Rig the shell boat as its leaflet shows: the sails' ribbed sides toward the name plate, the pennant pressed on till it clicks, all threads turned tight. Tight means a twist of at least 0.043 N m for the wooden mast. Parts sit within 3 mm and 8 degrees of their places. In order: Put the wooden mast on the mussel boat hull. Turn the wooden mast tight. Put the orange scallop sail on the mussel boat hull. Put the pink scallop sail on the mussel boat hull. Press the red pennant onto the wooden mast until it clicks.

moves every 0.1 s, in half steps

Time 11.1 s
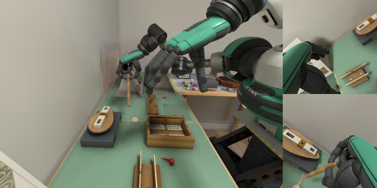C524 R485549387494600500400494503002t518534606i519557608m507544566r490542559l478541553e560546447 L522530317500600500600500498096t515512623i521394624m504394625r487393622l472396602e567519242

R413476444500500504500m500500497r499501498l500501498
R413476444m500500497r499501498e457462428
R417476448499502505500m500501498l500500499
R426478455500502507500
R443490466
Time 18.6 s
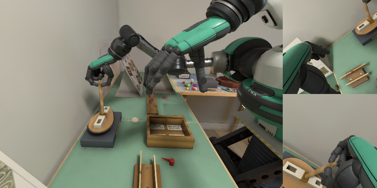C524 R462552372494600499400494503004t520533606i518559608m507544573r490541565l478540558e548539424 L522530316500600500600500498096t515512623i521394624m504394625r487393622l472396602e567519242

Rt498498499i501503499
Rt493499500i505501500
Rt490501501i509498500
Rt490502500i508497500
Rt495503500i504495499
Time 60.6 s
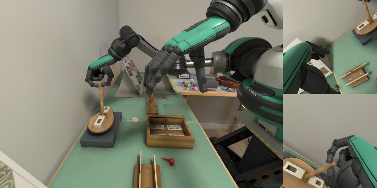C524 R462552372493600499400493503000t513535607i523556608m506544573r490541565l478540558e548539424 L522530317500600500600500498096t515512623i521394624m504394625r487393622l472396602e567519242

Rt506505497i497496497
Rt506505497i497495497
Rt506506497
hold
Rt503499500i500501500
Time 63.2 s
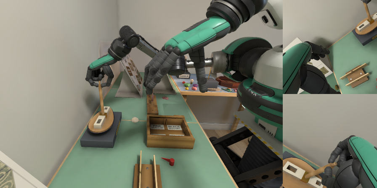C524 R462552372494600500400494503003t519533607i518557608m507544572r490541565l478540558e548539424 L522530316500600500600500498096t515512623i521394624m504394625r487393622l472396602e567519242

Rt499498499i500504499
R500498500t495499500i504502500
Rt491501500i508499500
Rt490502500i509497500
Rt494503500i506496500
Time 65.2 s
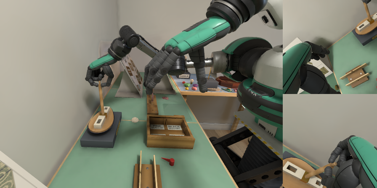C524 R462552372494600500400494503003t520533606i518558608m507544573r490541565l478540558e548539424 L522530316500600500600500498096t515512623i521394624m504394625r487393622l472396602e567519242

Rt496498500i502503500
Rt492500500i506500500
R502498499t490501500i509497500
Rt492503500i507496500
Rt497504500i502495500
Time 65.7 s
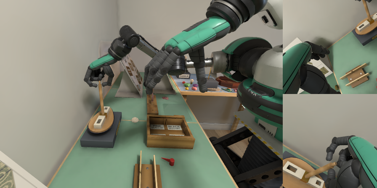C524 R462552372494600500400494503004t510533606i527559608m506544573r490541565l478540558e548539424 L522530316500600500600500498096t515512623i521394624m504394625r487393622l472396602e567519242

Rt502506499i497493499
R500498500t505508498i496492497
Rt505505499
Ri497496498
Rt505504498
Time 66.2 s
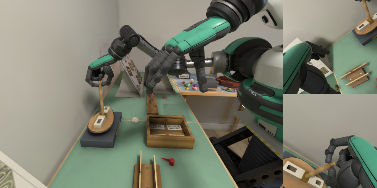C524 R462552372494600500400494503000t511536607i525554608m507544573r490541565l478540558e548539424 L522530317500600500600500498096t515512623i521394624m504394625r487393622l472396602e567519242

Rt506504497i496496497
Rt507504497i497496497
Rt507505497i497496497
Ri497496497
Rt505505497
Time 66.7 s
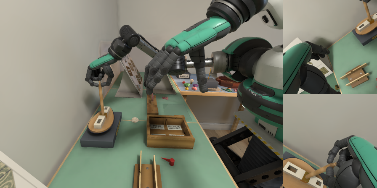C524 R462552372493600499400493503001t516535607i521556609m506544572r490541565l478540558e548539424 L522530316500600500600500498096t515512623i521394624m504394625r487393622l472396602e567519242

Rt504506497
Rt502499500i499501499
Rt502498499i499504499
Rt501497500i499505500
Rt498498500i501504500
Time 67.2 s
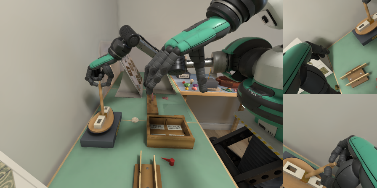C524 R462552372494600500400494503004t520533606i518560608m507544573r490541565l478540558e548539424 L522530316500600500600500498096t515512623i521394624m504394625r487393622l472396602e567519242

Rt493499500i505501500
Rt490501500i508498500
Rt490502500i508496500
Rt495503500i504495499
Rt500505499i499494498
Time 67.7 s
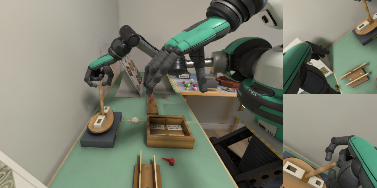C524 R462552372494600500400494503002t509534606i527558608m506544573r490541565l478540558e548539424 L522530316500600500600500498096t515512623i521394624m504394625r487393622l472396602e567519242

R500498500t504507499i496492498
Rt506506499i496493498
Ri497496499
Rt505505498
Rt505505497i497496497
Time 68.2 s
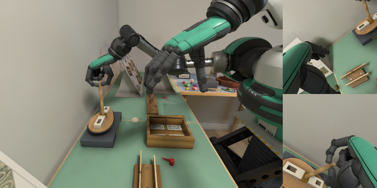C524 R462552372493600499400494503000t511536607i524554608m506544573r490541565l478540558e548539424 L522530316500600500600500498096t515512623i521394624m504394625r487393622l472396602e567519242

Rt506505497i497496497
Rt507505497i497496497
Rt507505497i497496497
Rt506505497
Rm500500501
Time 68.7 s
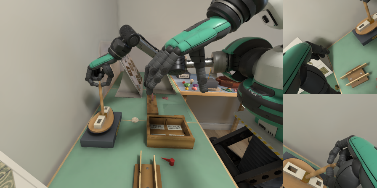C524 R462552371493600499400493503001t517534607i520556609m506544572r490541565l478540558e548539423 L522530316500600500600500498096t515512623i521394624m504394625r487393622l472396602e567519242

Rt502500499i498501499
Rt501499499i498503499
Rt501497500i499505500
Rt499497500i500504500
Rt496499500i504502500
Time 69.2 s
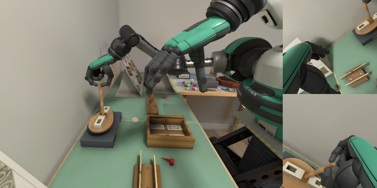C524 R462552372494600500400494503006t519532606i518560608m506544573r490541565l478540558e548539424 L522530317500600500600500498096t515512623i521394624m504394625r487393622l472396602e567519242

Rt491501500i507499500
Rt490502500i509497500
Rt493502500i506496500
Rt498504499i501495499
Rt503507499i497493498
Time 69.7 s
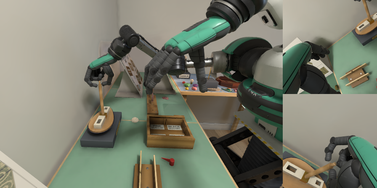C524 R462552372494600500400494503002t509534606i528557608m506544573r490541565l478540558e548539424 L522530316500600500600500498096t515512623i521394624m504394625r487393622l472396602e567519242

Rt505508498i495492497
Rt505505499
R500500500i497496498
Rt505505498
Rt505505498
Ri498496498
hold
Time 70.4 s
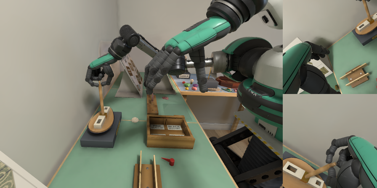C524 R462552372493600499400493503000t511536607i524554608m506544573r490541565l478540558e548539424 L522530316500600500600500498096t515512623i521394624m504394625r487393622l472396602e567519242

hold
Rt505505497
hold
Rt504504498i499497498
Rt501501499i500501499
Rt499498500i502505500
hold
Rt501498499i500504500
Rt504498500i497503500
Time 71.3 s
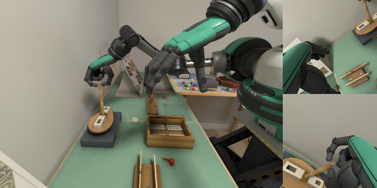C524 R462552372494600500400494503004t512533606i525559608m506544573r490541565l478540558e548539424 L522530317500600500600500498096t515512623i521394624m504394625r487393622l472396602e567519242

Rt505498500i494502500
Rt499500500i501500500
Rt500499500i499501500
Rt502499500i497502500m500499501r500499501l500499501
hold
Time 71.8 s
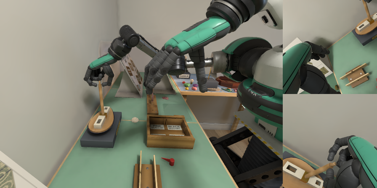C524 R462552372494600500400494503007t515531606i521562608m506544573r490541565l478540558e548539424 L522530316500600500600500498096t515512623i521394624m504394625r487393622l472396602e567519242

hold
R502502499i499501500l501500501
R502504499
R500504500
hold
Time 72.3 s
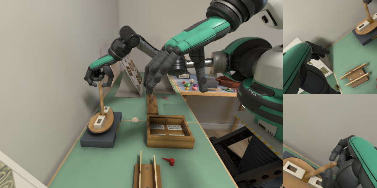C524 R462553372494600499400494503008t517531606i518564608m506543574r490540566l479539560e548540424 L522530316500600500600500498096t515512623i521394624m504394625r487393622l472396602e567519242

Rm500500501
hold
Rt500504500i500496500
Rt500505500i500495500
Ri500495500
Rt500498500i500495500
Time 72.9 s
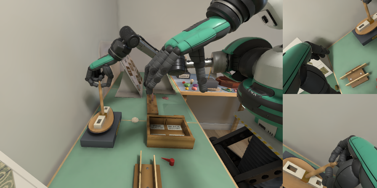C524 R462553372494600499400494503002t517534607i518559608m506543575r490540566l479539560e548540424 L522530316500600500600500498096t515512623i521394624m504394625r487393622l472396602e567519242

Ri500495500
Rt500499499i500498499
Rt501507496i502493495m500500498r500500498l500500498
Rt501511495i502491493m500500497r500500497
Rt501506497i501494496m500500497l501500497
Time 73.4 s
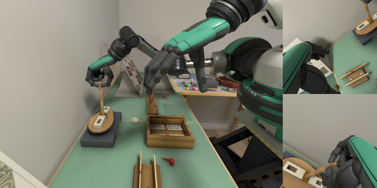C524 R462553372494600500400494503001t517534606i519557608m507544573r490540564l479539558e548540424 L522530316500600500600500498096t515512623i521394624m504394625r487393622l472396602e567519242

Rt501507497i501492496m500500497r500500497
Rt501509496i502490495m500500497r500500497l501501498
Rt501511495i502489494m500500497l500500498
Ri502488493m500500497r500500497l500500498
Rt502513493i503487492m500500497l500500498
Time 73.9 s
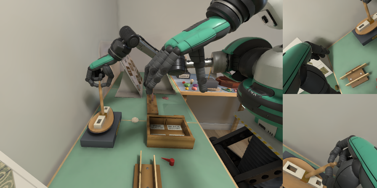C524 R462553372494600499400494503001t518534606i523556608m507544568r490540560l479540554e548540424 L522530316500600500600500498096t515512623i521394624m504394625r487393622l472396602e567519242

Rm500500497r500501497l500501498
R500500500501502502500t501510495i497490494m500500497r500501497l500501498
R500500504501512502500t504509496i501491495m500500497l500501498
R501500506500520500500t504511494i503489493r500501498l500501498
R501500506500516500500t505513493i503487492m500501498
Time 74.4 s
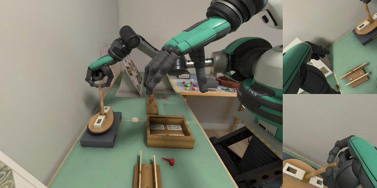C524 R462553372493600500401493512000t517535606i523555608m507544564r490541556l478541551e548539422 L522530316500600500600500498096t515512623i521394624m504394625r487393622l472396602e567519242

R499500498500494500500t503513493r500502499l500501499
Rt502514493i498487492
Rt505514493
R500500504r499501500
hold
Rt504510495i502491494
Rt501502499i500498499r501500500
Rt500499500i500501500
Rt500498500i500502500
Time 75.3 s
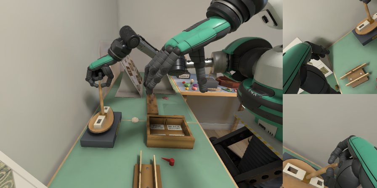C524 R462553371493600500401493507002t515534607i518557609m507545563r491543556l478542551e548539422 L522530316500600500600500498096t515512623i521394624m504394625r487393622l472396602e567519242

R500500504t500497500i500503500
Rt500497500i500503500
Rt500494500i499508499m500499503r499499502l500499501
R502498499t501490501i499512499m500499507r499500504l501498505
Rt501491500i498511499m500498507r499499504l500499504
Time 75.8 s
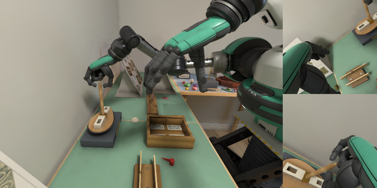C524 R462553372493600500401493508016t515524607i517567608m507544568r490542559l478540553e548540423 L522530316500600500600500498096t515512623i521394624m504394625r487393622l472396602e567519242

Rt502496499m500500507r500498506l501498504
Rm500500503r500498505l500499504
Rm500500504r500499504l501499504
Rm499500504
Rm499501505r500500502
Rm499501505l500500501
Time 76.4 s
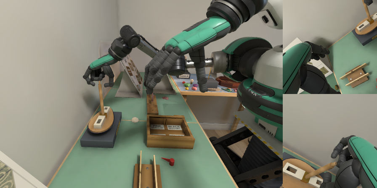C524 R462552372493600500401493508020t517522606i517572608m506543573r490540565l479539559e548539423 L522530317500600500600500498096t515512623i521394624m504394625r487393622l472396602e567519242

hold
R499498498m500501503
R499482498
R502468499m501500500
R504460502
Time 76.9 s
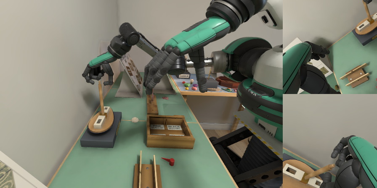C524 R462549372493600500401493508021t517522606i517572608m506544577r490540566l478539559e547538422 L522530316500600500600500498096t515512623i521394624m504394625r487393622l472396602e567519242

R511460512m500500498
R528466528501500495500m500500498
R539472540501500490500
R537478536500500491500
R528486528500500493500
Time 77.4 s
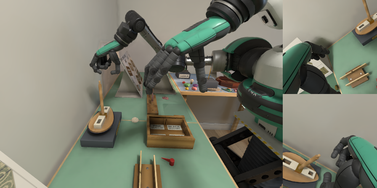C524 R469541378497600500400497508021t517522606i517572608m506544575r490540566l478539559e548536427 L522530317500600500600500498096t515512623i521394624m504394625r487393622l472396602e567519242

R514494513
hold
R500498500
hold
hold
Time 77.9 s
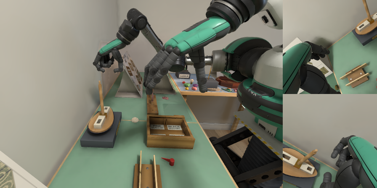C524 R471540380499600500400499507021t517522606i517572608m506544575r490540566l478539559e549535428 L522530316500600500600500498096t515512623i521394624m504394625r487393622l472396602e567519242

hold
Rt500499503i500502503m500500501
Rt501493511i500510512m499502515
Rt501481517i502522517m498515536
Rt498471514i506529512m499547546
Rt500473506i506519504m501558533
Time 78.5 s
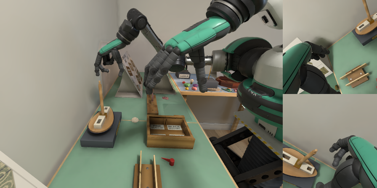C524 R471540380499600500400499507072t516499624i520600626m504571620r490540566l478539559e549535428 L522530316500600500600500498096t515512623i521394624m504394625r487393622l472396602e567519242

Rt499485501i505507500m502542514
Rt499494499i503503499m502522501
Rm501508500
Rt499502501i501502500m500499500
R513504515502500499500t499508501i500494500m500490500
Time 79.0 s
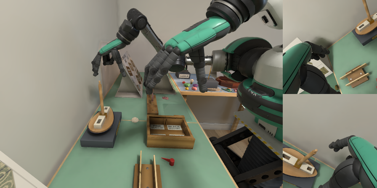C524 R471540380500600500400499507096t515490624i524603625m507603625r490540566l478539559e549535428 L522530316500600500600500498096t515512623i521394624m504394625r487393622l472396602e567519242

R528510537504498500500t500512501i500488500m500488500
R545516562509498500500t500513501i500488500m500488500
R556520578512498498500i500489500m500488500e536518574
R563520586514498497500t500504499i500488500m500488500
R563522586515496498500t500502498i500488500m500488500
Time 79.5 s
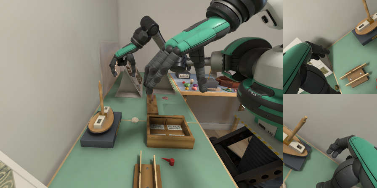C524 R485545399500599510400499505064t515504625i524583625m506583625r490540566l478539559e557540444 L522530317500600500600500498096t515512623i521394624m504394625r487393622l472396602e567519242

R564522588515496498500t500507499i500488500m500488500
R564524588514496497500t500509500i500490500m500495500
R564522588514498497500t500511500i500495500m500495500
R564522588514498497500t500511500i500497500m500497500
R564522588514496497500t500500499m500498500
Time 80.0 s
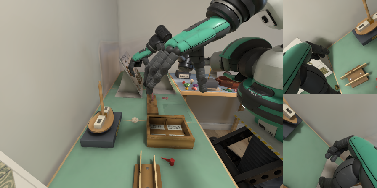C524 R502551422500597524400500502040t515518625i524572625m506573625r490540566l478539559e575544464 L522530316500600500600500498096t515512623i521394624m504394625r487393622l472396602e567519242

R565524590512496498500t500508499i500494499m500494499r500500499l500500499e601476569
R565524590513496499500t500502500i500499500m500499500r500499500l501500500e612462563
R564524588515498498500t500505500r500499500e619446554
R556532578512498498500i500503500r500500501
R547544563509498500500
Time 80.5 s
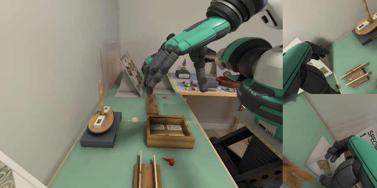C524 R518559445500593536400500499035t515522624i524571625m506571625r490540566l479539559e605532479 L522530317500600500600500498096t515512623i521394624m504394625r487393622l472396602e567519242

R529552539506498499500
R513552515
R502538503
hold
R500502500
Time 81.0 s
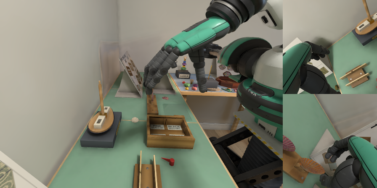C524 R521568449501593538400501499035t515522624i524572625m506571625r490540566l479539559e614525480 L522530316501600500600500498096t515512623i521394624m504394625r487393622l472396602e567519242

hold
hold
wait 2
R499498498
hold
hold
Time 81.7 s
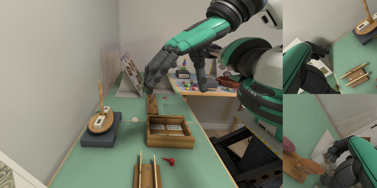C524 R521568448501593537400501499035t515522624i524572625m506571625r490540566l479539559e614526480 L522530316500600500600500498096t515512623i521394624m504394625r487393622l472396602e567519242

R501520502501502502500m500499500
R501540502t500505500i500496500m500495500
R503552501
R502550499
R500542500i499500500r500500499
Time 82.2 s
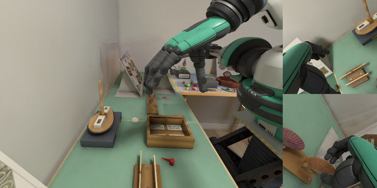C524 R521578449500593538400500499026t516526624i524568625m506567625r490540566l479539559e614526480 L522530317500600500600500498096t515512623i521394624m504394625r487393622l472396602e567519242

R500530500t500509498i499496499m500495498r500500498l500500499
R500516500t499500500i500501500m500499500r500500499l499500500
Rt500506499i500497500m500497499r500500499l500500499
Rt500496501i501501501m500503501r500500501l500500501
Ri501499501
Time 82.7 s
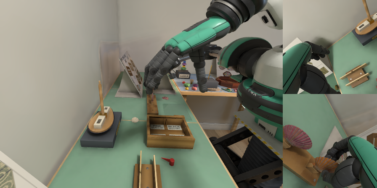C524 R521582449500593538400500499021t515530624i524567625m506565625r490540566l479539559e614527480 L522530316500600500600500498096t515512623i521394624m504394625r487393622l472396602e567519242

Rt500499501i500499500m500499501
Rt500503500i500495500m500496500
Rt500505500i500494500m500495500
Rt500504500m500495500
Rt500504500i500494500m500495500
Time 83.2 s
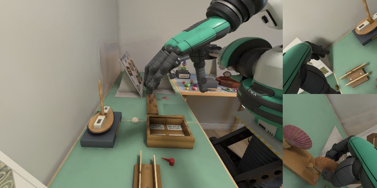C524 R521582449500593538400500499013t515533624i524561626m506560625r490540566l479539560e614527480 L522530316500600500600500498096t515512623i521394624m504394625r487393622l472396602e567519242

Rt500503500i500494500m500495500
Rt499504500i500494500m500495500
Rt499504500i500494500m500495500
Rt500499500i500499500m500494500
Rt501504499i499497499m500498499r500500499l500500499
